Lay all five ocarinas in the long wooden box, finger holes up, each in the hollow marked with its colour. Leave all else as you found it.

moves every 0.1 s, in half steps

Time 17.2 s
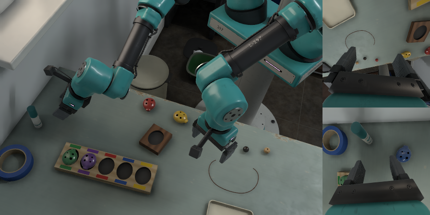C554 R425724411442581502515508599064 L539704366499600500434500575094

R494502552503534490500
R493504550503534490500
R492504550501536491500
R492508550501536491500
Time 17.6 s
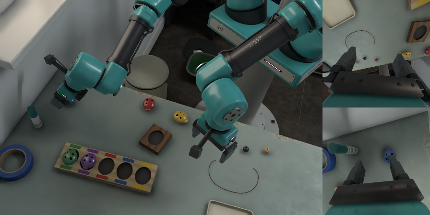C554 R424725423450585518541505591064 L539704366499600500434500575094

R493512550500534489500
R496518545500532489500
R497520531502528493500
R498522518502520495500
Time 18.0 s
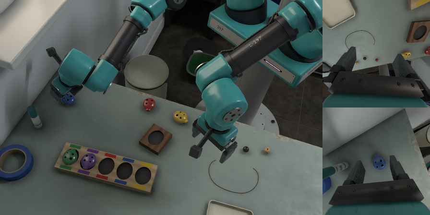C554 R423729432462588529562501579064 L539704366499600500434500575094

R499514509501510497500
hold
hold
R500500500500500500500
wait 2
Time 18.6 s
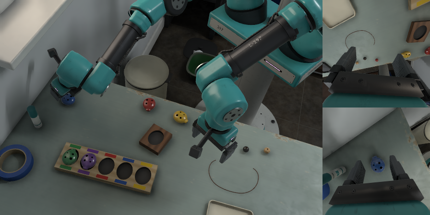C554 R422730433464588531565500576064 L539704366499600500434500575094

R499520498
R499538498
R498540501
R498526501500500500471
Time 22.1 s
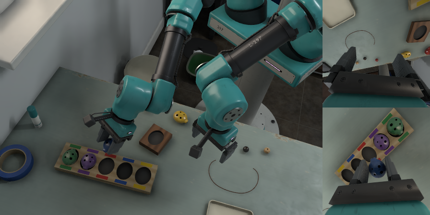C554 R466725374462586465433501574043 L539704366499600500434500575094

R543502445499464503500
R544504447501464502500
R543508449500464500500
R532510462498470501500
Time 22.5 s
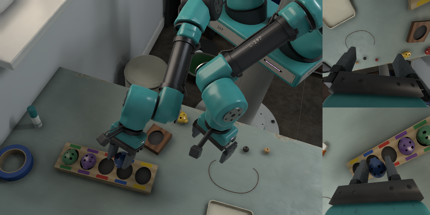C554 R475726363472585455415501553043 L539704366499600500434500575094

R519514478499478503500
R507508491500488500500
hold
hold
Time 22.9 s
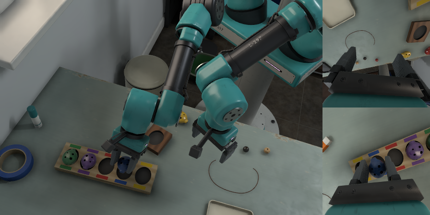C554 R477727361476585453412500547043 L539704366499600500434500575094

hold
hold
R499520496500498500500
R498540494500496500500
R499542496
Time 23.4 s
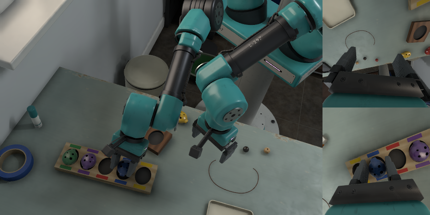C554 R476733360476585453411500545043 L539704366499600500434500575094

R499528498
R499514498
hold
hold
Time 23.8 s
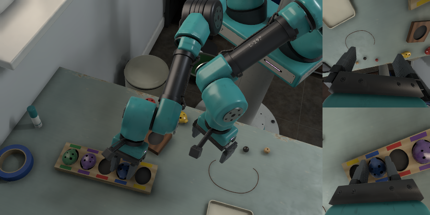C554 R476736360476585453411500545043 L539704366499600500434500575094

R500500500500500500510
R500500500500500500505
hold
hold
R500496500
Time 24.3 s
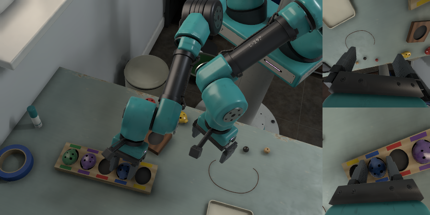C554 R476736360476585453411500545048 L539704366499600500434500575094

R500478500
R501456502
R498434511506500498500
R493422522511500496500
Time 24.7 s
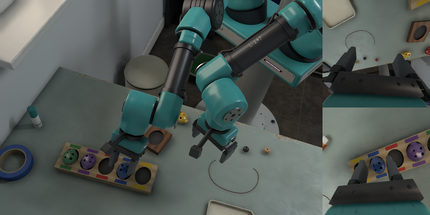C554 R476727361477586454411500545048 L539704366499600500434500575094

R484424543513500495500
R475442563514500492500 L497500503498500501470
R468464579514500492500 L484506521495494504500
R467484588514500492500 L471512541491488505500
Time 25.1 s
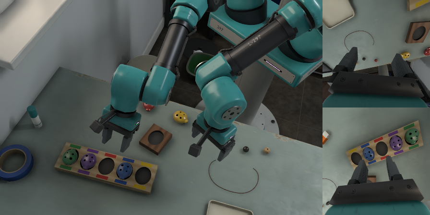C554 R471714373481591463411500545048 L537705368498600498433500574082

R464496591514500492500 L458516559488486507500
R463500593512500493500 L451520573488486509500
R464502591512500493500 L448520576488486509500
R464500591514500492500 L449520573488488509500
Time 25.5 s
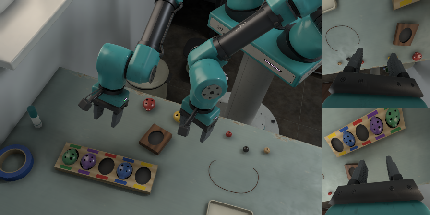C554 R463713394486595472411500545048 L527709383493599489425502566064

R464502591514500492500 L450520575488488509500
R464500591515500494500 L450520575488486509500
R464500591515500494500 L448522576488486509500
R466500590512500493500 L449522573488486509500
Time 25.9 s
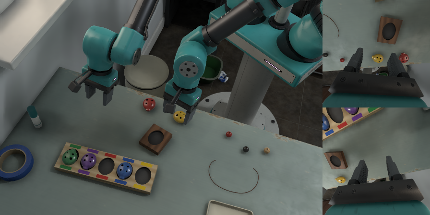C554 R455713414491598482411500545048 L515714399489597479418503558064

R465502593512500493500 L448520576488486509500
R464500589514500492500 L449522573488486509500
R467500586514500492500 L451526573488486509500
R469502581515500494500 L452530570488486509500
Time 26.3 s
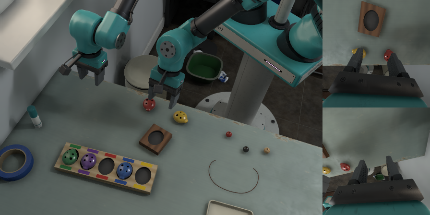C554 R448713434496600492411500545048 L504719416486594469412503548064

R475500563513500495500 L456534564488486509500
R485500544512500493500 L463538553490488508500
R492500524 L476534533490488508500
L488526513490488508500
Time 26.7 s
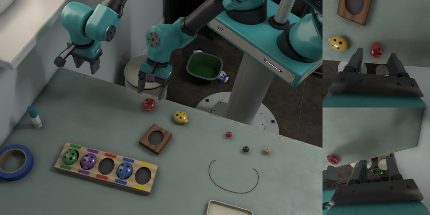C554 R444713444500600499411500545048 L496726427484590459408501539064

L497514503493492505500
L500504500
hold
hold
hold
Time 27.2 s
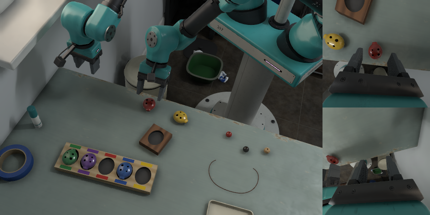C554 R444713444500600500411500545048 L495728428484588456407500536064

L496522489
L491540478500498500500
L491542478
L494528485499500503471
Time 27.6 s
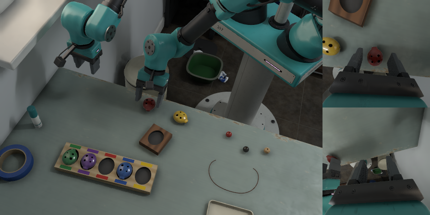C554 R444713444500600500411500545048 L494734424484588456406500535064

L496518491
L499508498500500500500
hold
L500502500
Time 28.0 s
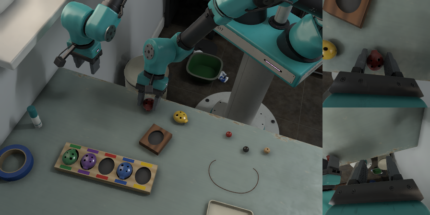C554 R444713444500600500411500545048 L494737423484588456406500535043

hold
hold
L500480500
L498458494
L485446472500502500500
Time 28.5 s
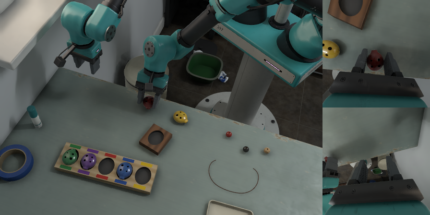C554 R444713444500600500411500545048 L494733423483588456406500535043

L471450447498504501500
L462466429498506501500
L456484418496506501500
L454494413496506501500
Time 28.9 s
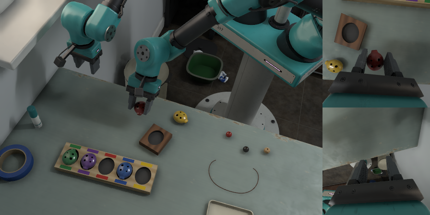C554 R444713444500600500411500545048 L486725408481588455408500539043

L454498415496506501500
L454500415496504501500
L454500413496504501500
L454500415498506501500
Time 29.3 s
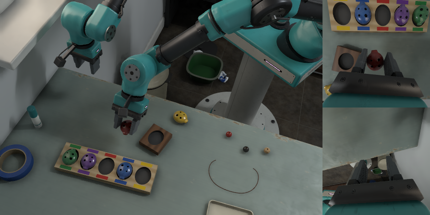C554 R444713444500600500411500545048 L476724389479586454409500542043

L454502415499506503500
L456504420497506503500
L460504430496506501500
L472506449496506501500
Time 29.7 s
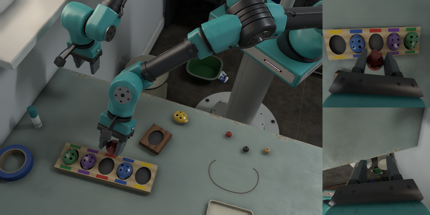C554 R444713444500600500411500545048 L466725371476586455411500546043

L484508470496504501500
L493504488
L497504497498502501500
hold
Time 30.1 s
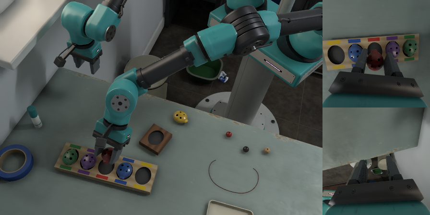C554 R444713444500600500411500545048 L464726367474585453413500549043

hold
hold
L492518486
L487536471
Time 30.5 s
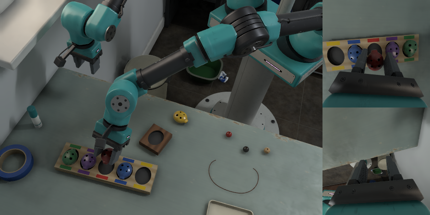C554 R444713444500600500411500545048 L463727366474585453413500549043

L489540476
L494526490500500500500
L497514497
hold
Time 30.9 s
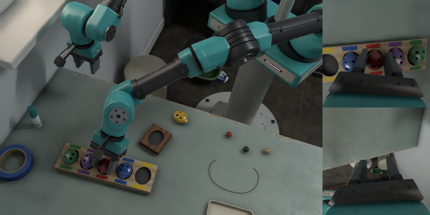C554 R444713444500600500411500545048 L462733363474585454413500549043

hold
hold
L500500500500500500510
L500500500500500500505
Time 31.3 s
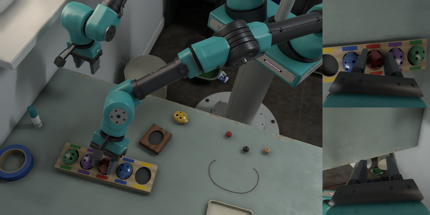C554 R444713444500600500411500545048 L462734363474585454413500549044

hold
hold
L500496500
L501480502
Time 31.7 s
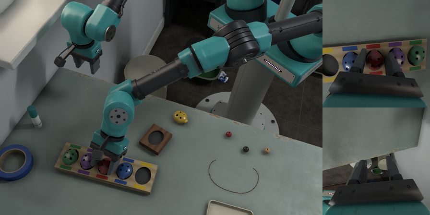C554 R444713444500600500411500545048 L462733363474585454413500549048

L506462504502498499500
L524460519506484500500
L548470535511472502516
L560480545514466503500
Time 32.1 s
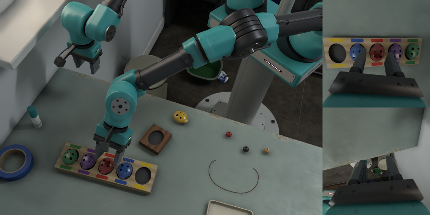C554 R444713444500600500411500545048 L467726367478587455408497539049

L563492547513464501500
L562500549513464501500
L562500549515464501500
L559500548515464501500
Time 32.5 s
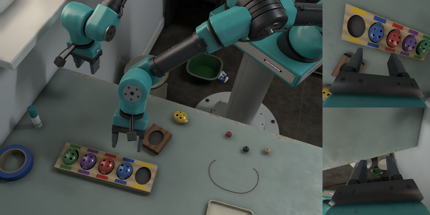C554 R444713444500600500411500545048 L481725378489591460401493512064

L559502548515464501500
L562502549516464502500
L562502549516464502500
L560500550515464501500
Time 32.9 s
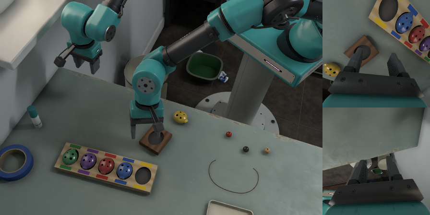C554 R444713444500600500411500545048 L494725388496595469402491484064

L560500550515464501500
L560500550513466501500
L562502549513464501500
L560504550515464501500
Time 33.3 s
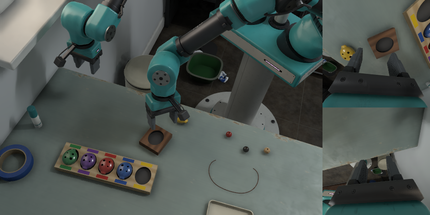C554 R444713444500600500411500545048 L507725399502598478410493457064

L557504549516464502500
L555510549516464502500
L552516546515466501500
L538520532511474500500
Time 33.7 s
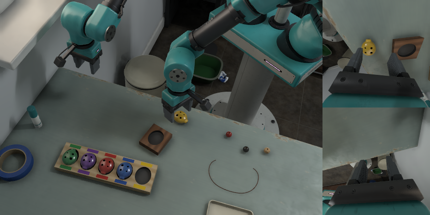C554 R444713444500600500411500545048 L520727410505599491425498434064

L519520516509480501500
L507514506
hold
hold
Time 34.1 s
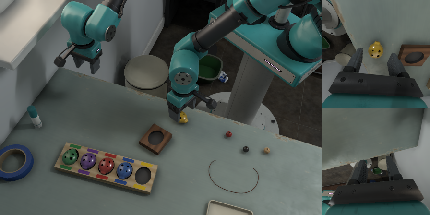C554 R444713444500600500411500545048 L522730412505600495431500428064

hold
hold
L500520500500498500500
L500538500
L500538500
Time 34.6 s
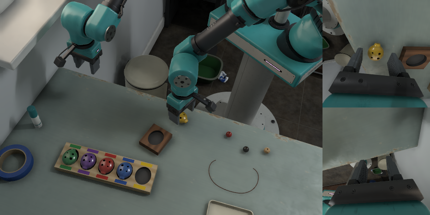C554 R444713444500600500411500545048 L522735412505600495432500427064

L500528500500500500471
L500518500
L501510502
hold
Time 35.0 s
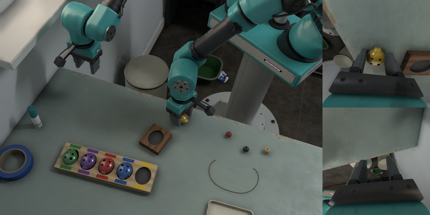C554 R444713444500600500411500545048 L522739412505600495432500427045

hold
hold
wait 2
L499480498500500500490
L498458494500502500500
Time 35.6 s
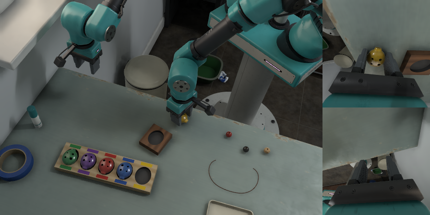C554 R444713444500600500411500545048 L522737412505600495432500427043

L488446479500516500500
L476446460500530500500
L468462444500536500500
L461478433500538500500
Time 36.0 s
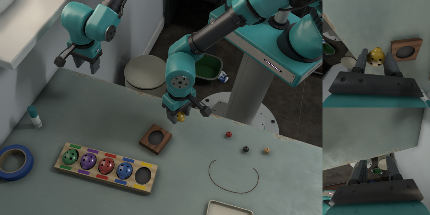C554 R444713444500600500411500545048 L518726404504600494419500441043

L460492430500538500500
L459498428500536500500
L459502426500536500500
L459500428500536500500
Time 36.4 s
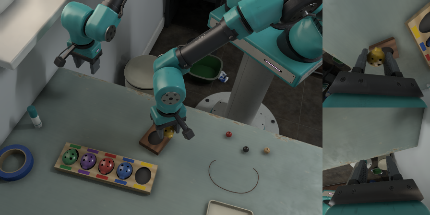C554 R444713444500600500411500545048 L509725388503600494406500467043

L459500428500538500500
L457500429500538500500
L460502430498536501500
L458502430499538503500
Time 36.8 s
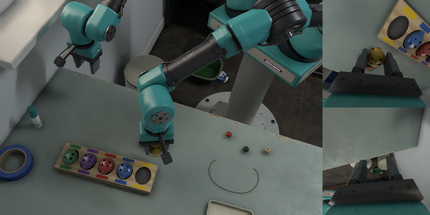C554 R444713444500600500411500545048 L500725372501600493400500495043

L461504433501536502500
L466506438500532500500
L471508453498528501500
L481512469498522501500
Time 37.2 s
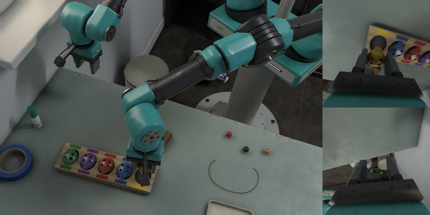C554 R444713444500600500411500545048 L492727360498600494402500520043

L491510482500514500500
hold
hold
hold
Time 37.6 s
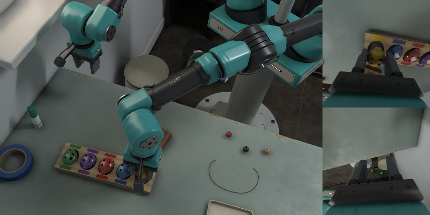C554 R444713444500600500411500545048 L491728357498600494403500526043

hold
L500520500
L503538501
L503540501
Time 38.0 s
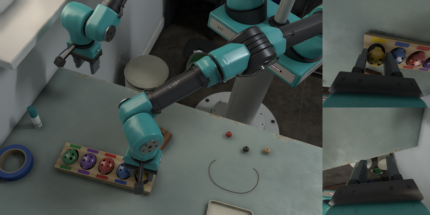C554 R444713444500600500411500545048 L492733357498600494403500526043

L500526500
L500516500
hold
L500500500
hold
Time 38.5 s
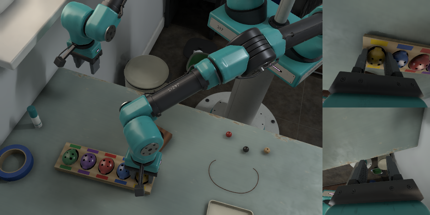C554 R444713444500600500411500545048 L491736357498600494403500526043

L500500500500500500510
L500500500500500500505
L500496500
L500478500
